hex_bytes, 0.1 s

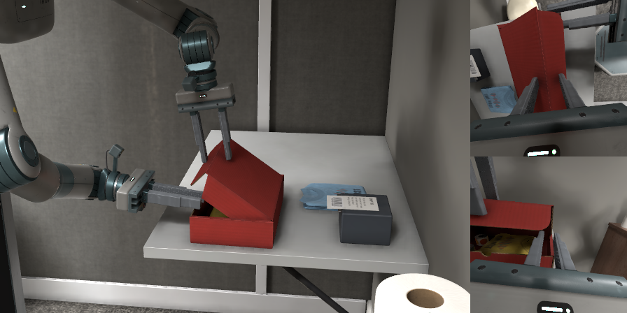R -84 533 1232, 98 10 -18, -18 5 -98, 22. L -45 473 1359, 16 99 -2, -98 16 13, 47. Base. Camera 634, 0 33 94, 100 0 0

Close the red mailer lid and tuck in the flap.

8038027B78107FC801D42800800800800800800A2C800800800
